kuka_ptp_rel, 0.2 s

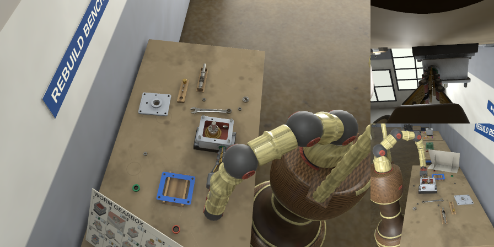R joints -57 56 33 85 -56 92 -4, 402 169 81, 38 -92 0, 92 38 1, 0. Torso joints 325. Base. Camera 113 829 1465, 32 -43 -85, -84 -55 -4

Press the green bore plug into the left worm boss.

PTP_REL {A1 -3.31, A2 0.63, A3 -1.18, A4 -1.88, A5 3.04, A6 1.12, A7 -1.16}
GRIP(30.0)
SET_base({forward 0.4, left -0.8, turn_left -0.19})
